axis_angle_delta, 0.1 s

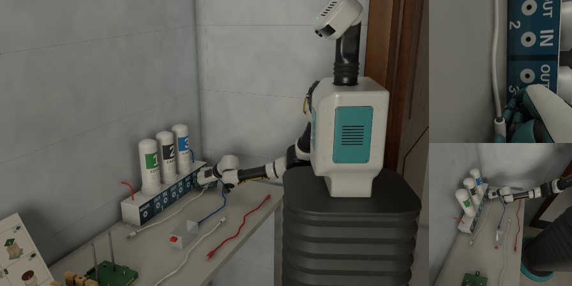R 461 -601 823, 8 -69 -72, 99 12 0, 8, tips 17 30 105, 18 62 106, 6 43 72, -10 40 63, -21 40 57. Base. Camera 225 1166 1646, 10 -94 -33, -99 -9 -4

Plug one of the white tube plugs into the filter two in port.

position: -0.1 -0.1 1.4; rotation: 0.01 0.01 1.00 4.0; gripper: 1.4; thumb: 0.0 -0.4 0.1; index: -0.1 0.5 0.2; middle: 0.0 0.0 0.2; ring: 0.0 0.0 0.1; little: 0.0 0.0 0.2
base: 0.0 0.0 0.0
